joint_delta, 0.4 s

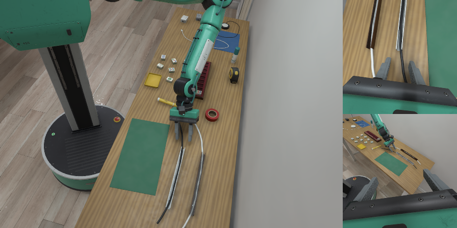R joints 55 40 -28 102 -71 86 -58, 578 -158 1224, -2 85 -53, 94 19 28, 110. L joints 56 78 -99 113 25 -28 -147, 495 413 826, 56 -15 -82, -58 -77 -26, 44. Torso joints 719. Camera 978 116 1695, -56 26 -79, 34 94 8

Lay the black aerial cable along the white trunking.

R500500500501500500500500 L512525508545502455497500
